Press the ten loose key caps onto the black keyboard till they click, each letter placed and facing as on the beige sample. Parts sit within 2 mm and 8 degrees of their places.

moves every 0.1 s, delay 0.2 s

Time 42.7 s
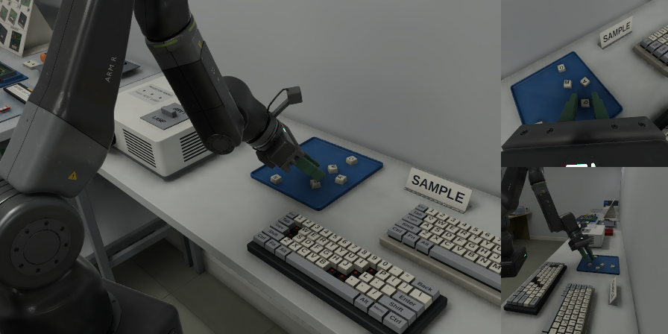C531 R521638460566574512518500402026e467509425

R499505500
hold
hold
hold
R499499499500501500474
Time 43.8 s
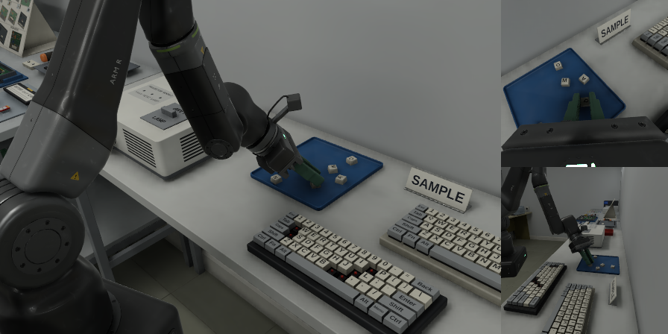C531 R521640460566574510515500401014e468511427

R499482499502500498500
R499476498502498498500
R498476497501496498500
R497480494497491501500
R495485488492484506500
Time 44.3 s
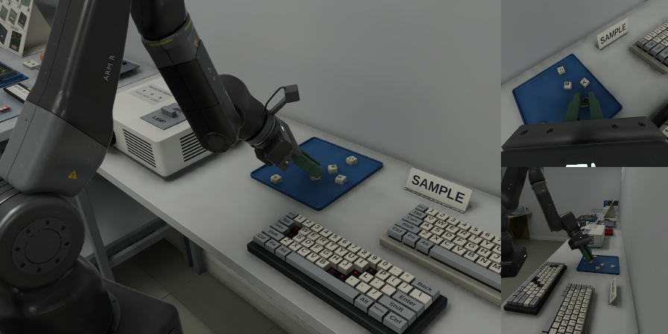C531 R520633460567573513517502401014e463505421

R494490484489476509500
R493495482488471510500
R492499482488471510500
R492500483490473509500
R492500484493475508500
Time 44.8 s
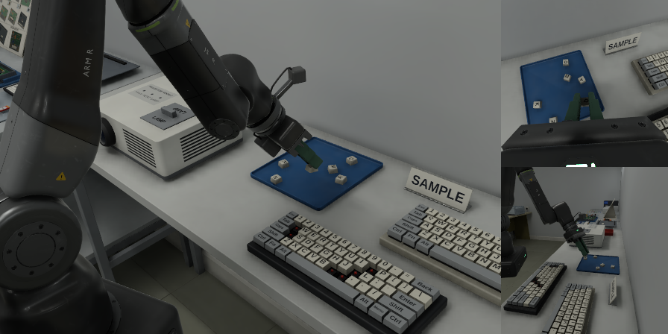C531 R518627453550583523555490417014e460498405

R492501483494472507500
R490501482495468507500
R489501480497465507500
R489500478499464507500
R490500479503464507500
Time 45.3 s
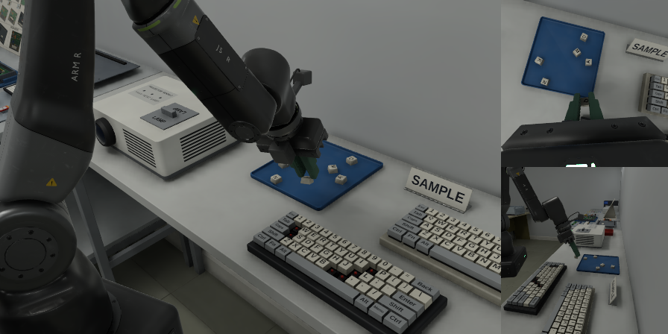C531 R514627443523592532591491460014e462496395

R489500479505465507500
R489501478508465506500
R489502478511465506500
R490503478514466506500
R490504479516469505500
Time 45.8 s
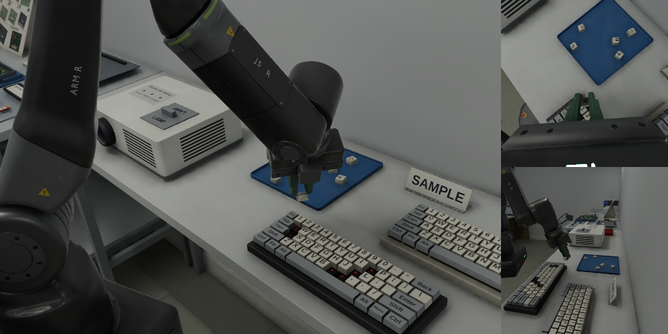C531 R509628431485589543597503526014e473500385

R492505483514477505500
R494506489510485504500
R496505495506492502500
hold
hold
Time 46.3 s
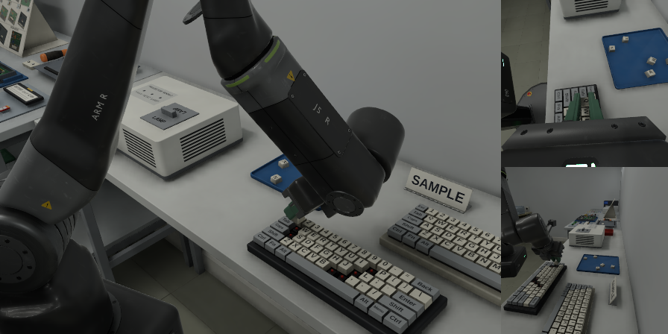C531 R506631422457575550576500565014e486509378

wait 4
R499500501
hold
hold
R499503501
R498508501500499500500
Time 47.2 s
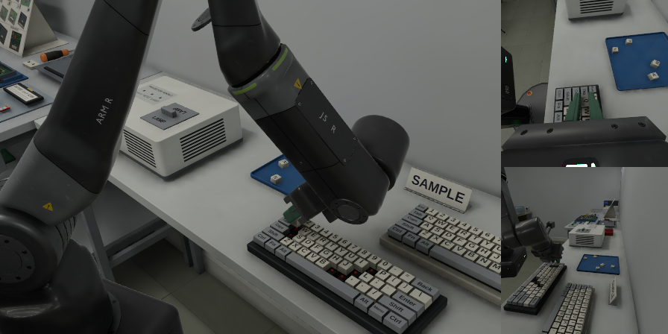C531 R505631422456574550575500566014e486509378

R498509501
R499506500
R499503500
hold
hold
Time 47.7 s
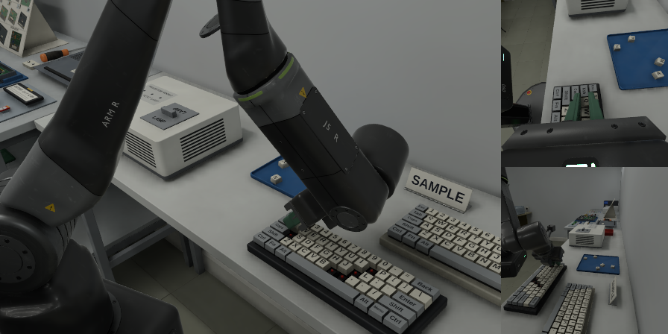C531 R505635422455574550575500566014e489511379

hold
R499499500500500500512
hold
hold
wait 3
R498499499499500501500
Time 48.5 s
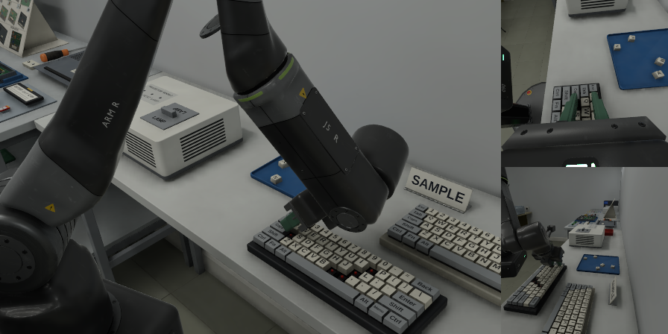C531 R505635422455574550575500566026e489511379

R496496497498500502500
R493495495497500504500
R491498494496500505500
R493502495496500504500
R496503498
R498504500
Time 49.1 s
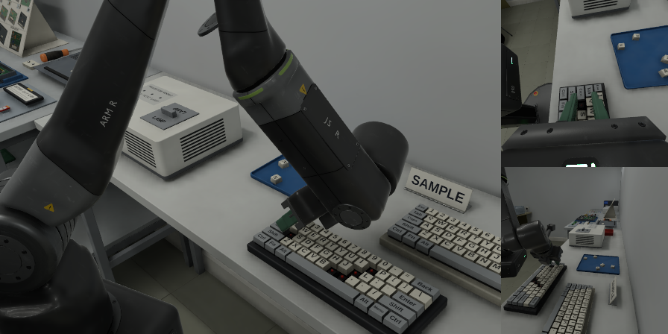C531 R503634419451574546575508566026e488511378

R499504500
R499505500
R498506500
R498506500
R499508500
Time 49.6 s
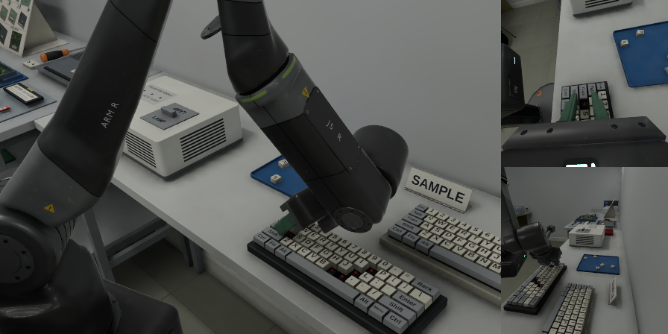C531 R502635419451574546575509566026e489511378

hold
hold
R498500501498500498500
R498492502498500496500
R498485510499501496500
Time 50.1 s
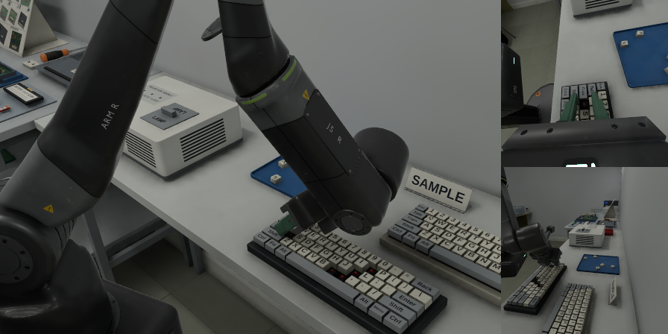C531 R502635419451573547574508566026e489511378

R498484520500502496500
R498489537501503496500
R498493552502504496500
R498498561503504497500
R499503564503505499500
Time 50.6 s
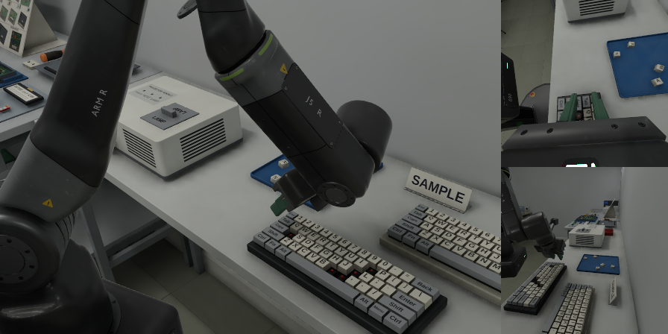C531 R501629431458577548577502564026e481506387

R499509563503505500500
R499513558503505500500
R498516543502504501500
R499517527501503502500
R500511513
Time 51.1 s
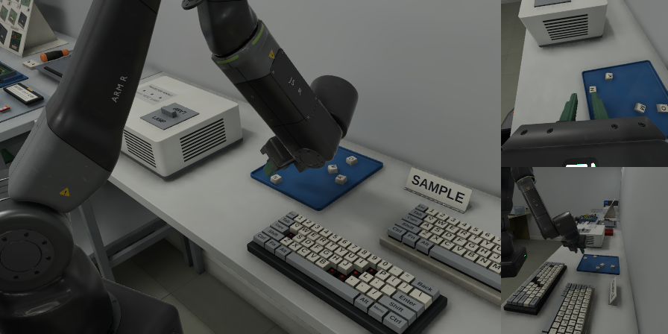C531 R499633464463575555582499557026e483512406

hold
hold
hold
R499505500
R498509500
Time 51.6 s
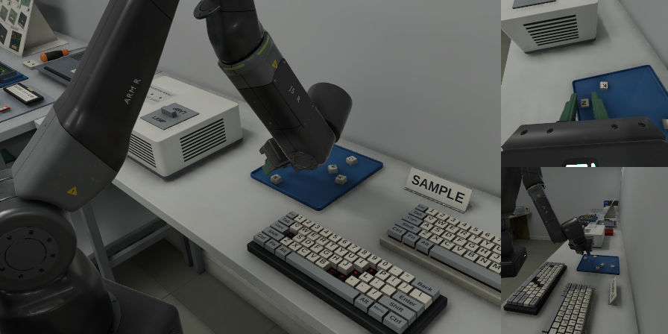C531 R499637469463574556583500556026e485514409

R498508500
R499505500
hold
hold
hold
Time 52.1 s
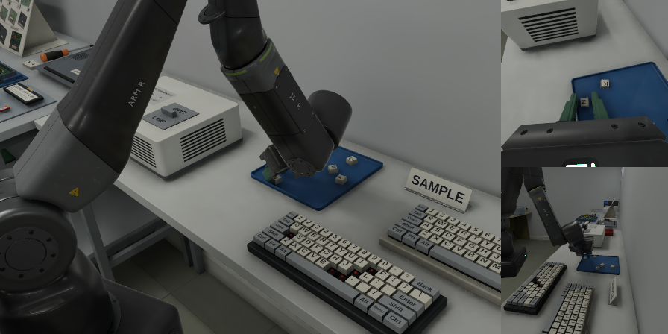C531 R499641469463574556583500556026e487517411

hold
hold
R498499499
hold
R499499499
hold
hold
R499499500500499500474
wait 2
